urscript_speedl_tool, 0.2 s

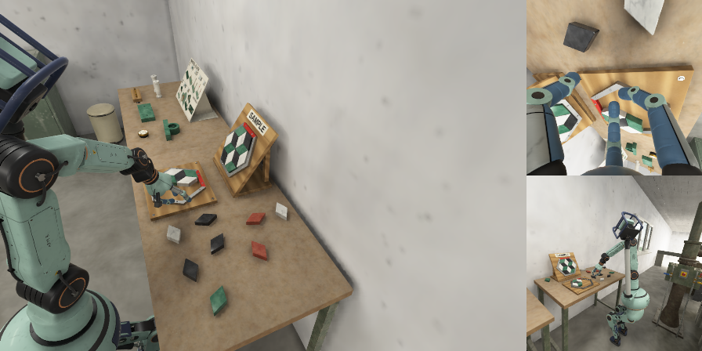R -313 774 803, 30 90 32, -92 19 35, 46, tips 0 -62 147, 13 8 147, -13 7 146. Base. Camera 871, 2 63 77, 100 -3 0

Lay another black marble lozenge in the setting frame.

speedl(in_tool([0.099, -0.109, -0.023, -0.13, -0.01, 1.38]), a=5)
rq_move(173)
set_thumb([0.000, 0.000, 0.000])
set_index([0.000, 0.000, 0.000])
set_middle([0.000, 0.000, 0.000])
set_base([0.000, 0.000, 0.00])
